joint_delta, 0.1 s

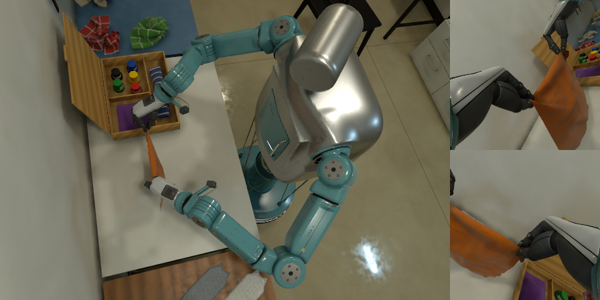R joints 60 23 -46 108 29 -88 57, 564 -79 276, 13 23 -96, 99 1 14, 0, tips 15 40 125, 23 48 125, 5 48 126. L joints 59 48 -50 109 60 -45 16, 562 130 280, 28 -33 -90, -72 54 -43, 0, tips 13 -38 125, 23 -47 125, 5 -50 126. Torso joints 322. Base. Camera 531 404 1275, -20 -33 -92, -96 23 12

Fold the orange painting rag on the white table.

R504499496501493490501500t503523490i497488495m500492496 L499500498496501504491500t504476491i496513494m500508496 B500500500
